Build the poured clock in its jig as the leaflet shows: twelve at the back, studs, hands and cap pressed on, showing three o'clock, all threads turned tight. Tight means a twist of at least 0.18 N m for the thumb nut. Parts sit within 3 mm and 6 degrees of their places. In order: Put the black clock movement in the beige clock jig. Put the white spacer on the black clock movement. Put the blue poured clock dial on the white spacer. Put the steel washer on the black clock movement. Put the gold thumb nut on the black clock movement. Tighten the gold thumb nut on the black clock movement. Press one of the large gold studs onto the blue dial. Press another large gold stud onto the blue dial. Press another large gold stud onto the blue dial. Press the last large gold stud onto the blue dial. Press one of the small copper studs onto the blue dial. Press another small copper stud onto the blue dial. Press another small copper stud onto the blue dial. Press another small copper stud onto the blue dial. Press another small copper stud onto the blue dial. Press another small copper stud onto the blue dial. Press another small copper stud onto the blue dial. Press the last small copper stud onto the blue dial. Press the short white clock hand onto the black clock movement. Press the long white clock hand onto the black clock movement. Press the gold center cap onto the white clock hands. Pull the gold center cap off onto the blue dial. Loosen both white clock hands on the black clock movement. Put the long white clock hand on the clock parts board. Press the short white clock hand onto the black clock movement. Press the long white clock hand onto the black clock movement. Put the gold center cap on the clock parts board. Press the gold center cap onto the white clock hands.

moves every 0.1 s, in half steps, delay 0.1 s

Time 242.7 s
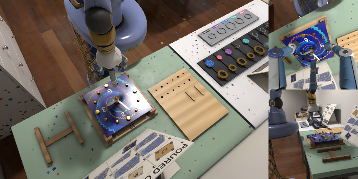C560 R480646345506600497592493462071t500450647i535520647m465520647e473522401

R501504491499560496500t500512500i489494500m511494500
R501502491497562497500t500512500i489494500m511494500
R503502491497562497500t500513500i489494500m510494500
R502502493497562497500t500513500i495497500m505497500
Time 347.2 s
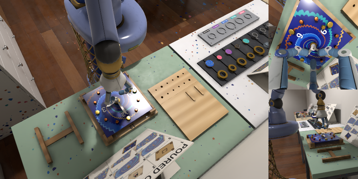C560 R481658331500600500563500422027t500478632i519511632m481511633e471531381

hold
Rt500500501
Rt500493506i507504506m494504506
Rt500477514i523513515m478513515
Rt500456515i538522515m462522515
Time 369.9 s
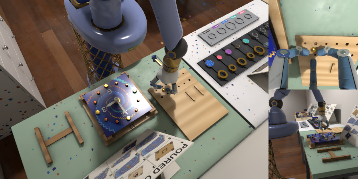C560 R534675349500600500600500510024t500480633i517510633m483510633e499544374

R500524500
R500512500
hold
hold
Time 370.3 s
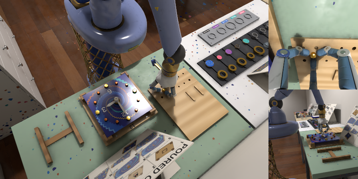C560 R534681349500600500600500510024t500480633i517510633m483510633e502547371

Rt500503500i497499500m502498500
Rt500505500i495498500m504497500
Rt500505500
Rt500504500i495497500m504498500
Rt500504500i495497500m505498500
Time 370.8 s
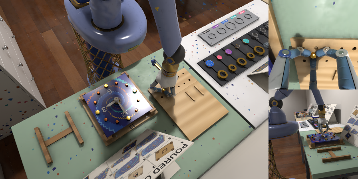C560 R534681349500600500600500510018t500483633i515509633m485508633e502547371

Rt500504500m505498500
Rt500501499i498499498m502499498
Rt500502497i495497495m505497495
Rt500505495i492495493m508495493
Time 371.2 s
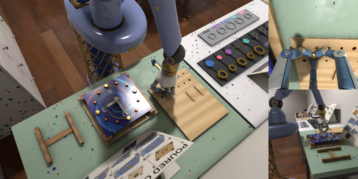C560 R534681349500600500600500510012t500486633i512507633m488507633e502547371

hold
Rm507496496
hold
hold
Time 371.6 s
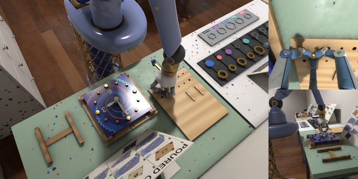C560 R534681349500600500600500510010t500487632i511506632m488506632e502547371

R497478499m507496495
R491454497
R467434489
R439424480
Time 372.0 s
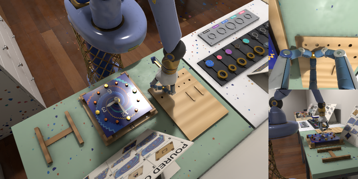C560 R532675348500600500600500510010t500487632i511506632m488506632e499544373

R408438468
R387462460
R379484457
R377494457
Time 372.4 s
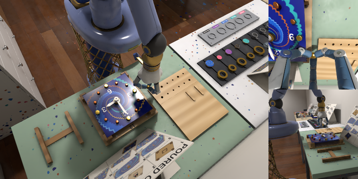C560 R515664342501600500600499510010t500487632i511506632m488506632e482535378

R382498460
R392500463
R415500470
R441500481
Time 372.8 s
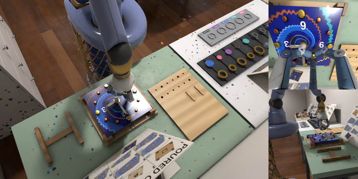C560 R487663333501600500600499510010t500487632i511506632m488506632e468534376

R472500490
hold
hold
hold
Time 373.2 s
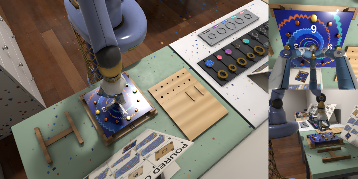C560 R482663331500600500600500510010t500487632i511506632m488506632e464535376

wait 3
R498502501
R498506501
R498506501
R500506500
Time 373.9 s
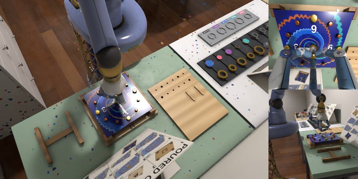C560 R481664331500600500600500510010t500487632i511506632m488506632e464535375

R500508500
R500510500
hold
hold
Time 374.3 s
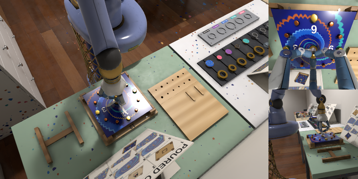C560 R481665331500600500600500510010t500487632i511506632m488506632e464536374

hold
R500506500t500507496i488495492m511493492
R500510500t500511493i484492487m515491487
R500510500
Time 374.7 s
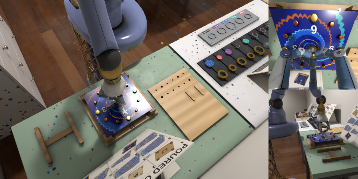C560 R481666331500600500600500510010t500487632i511506632m488506632e464537374

R500508500
R500508500
Rt500508495i488493491m512493491
R498502501t500503499i495498498m505497498
R498498501t500499500i500500501m500500501
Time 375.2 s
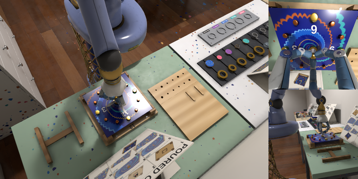C560 R481667331500600500600500510009t500487631i510506631m488506631e464537373

R500498500t500498500i501501500m499500500
R500498500t500498500i501501499m498501499
Rt500498500i502501499m498501499
Rt500496500i503502500m497502500
Rt500497500i503501500
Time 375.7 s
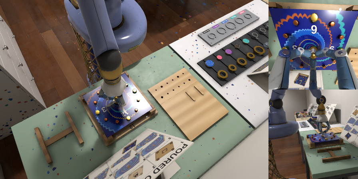C560 R481667331500600500600500510014t500485632i512508632m486507632e464537373

Rt500497500i503501500
R500496500t500498500i503501500m498501500
R500480500t500492501i507504501m494504501
R499460504t500487502i512507501m489507501
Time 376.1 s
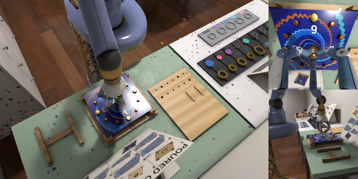C560 R481666331500600500600500510021t500481632i516509632m484509632e464537374

R496436520t500488502i511507502m489507502
R494422540
R492430566i504502501
R490446581
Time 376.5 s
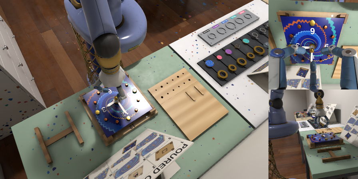C560 R481653335500600500600500509047t500468634i527516634m473516634e463529385

R491464570
R493476551
R496488527
hold
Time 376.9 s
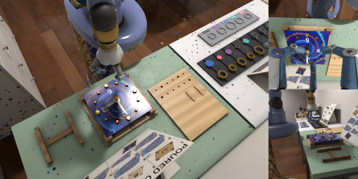C560 R479644350500600499600500509049t500467634i529516634m472516634e466522403

hold
R500500500
hold
hold
